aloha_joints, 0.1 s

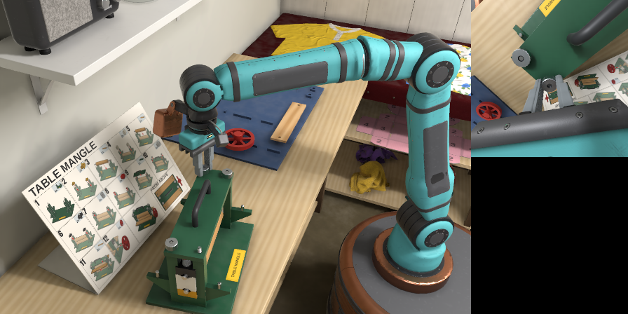R joints -32 11 84 0 85 55, 662 377 204, 0 0 -100, 39 92 0, 23. Base. Camera 299 1205 934, 25 -75 -61, -94 -33 1
[-0.559, 0.187, 1.474, 0.003, 1.476, 0.955, 0.21, 0.000, 0.000, 0.000]

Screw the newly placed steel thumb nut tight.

[-0.561, 0.186, 1.476, 0.002, 1.474, 1.536, 0.12, 0.000, 0.000, 0.000]
